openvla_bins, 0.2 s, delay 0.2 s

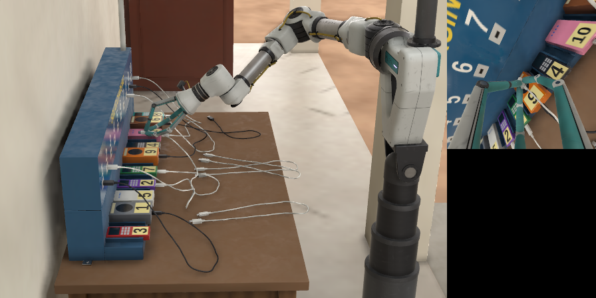R -248 -60 2405, -80 56 21, 60 72 35, 7, tips 0 -5 195, 12 2 197, -12 2 197. Base. Camera 1052, 0 -91 -40

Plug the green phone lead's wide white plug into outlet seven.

118 106 135 129 129 129 0 128 128 128 128 128 128 128 129 127 128 128 128
